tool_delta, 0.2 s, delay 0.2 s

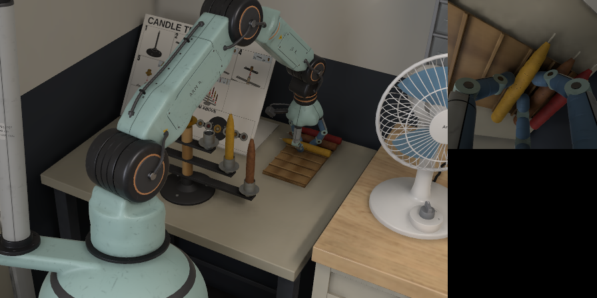R 240 1016 1577, 7 99 13, 48 -15 86, 27, tips 0 -19 146, 18 12 145, -19 12 145. Base. Camera 1039, 1 55 83, 100 -2 0

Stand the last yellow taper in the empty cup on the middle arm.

R500498444496502508484t500511496i494491497m505493497 B500500500
